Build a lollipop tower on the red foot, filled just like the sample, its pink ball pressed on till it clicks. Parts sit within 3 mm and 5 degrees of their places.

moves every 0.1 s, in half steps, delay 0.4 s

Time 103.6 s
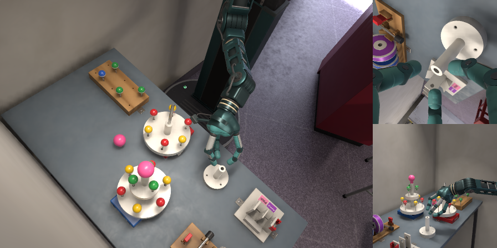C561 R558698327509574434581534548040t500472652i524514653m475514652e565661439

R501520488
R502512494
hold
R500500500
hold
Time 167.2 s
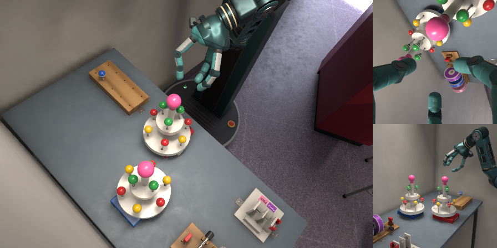C561 R525640358475580446597519484053t500465652i531518653m470517652e561655419

hold
hold
hold
hold
hold
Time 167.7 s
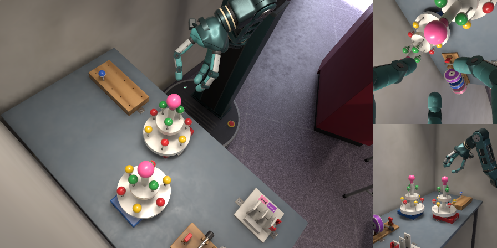C561 R525642358474580446597520483053t500465652i531518653m470517652e561655420

hold
hold
hold
hold
hold
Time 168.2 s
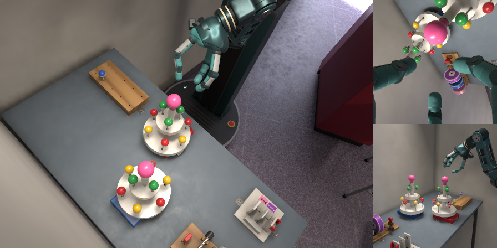C561 R525642358474580446597520483053t500465652i531518653m470517652e561655420

hold
hold
hold
hold
hold
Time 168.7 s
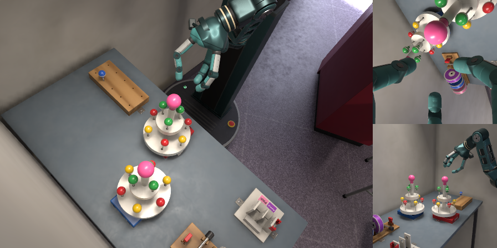C561 R525642358474580446597520483053t500465652i531518653m470517652e561655420

done
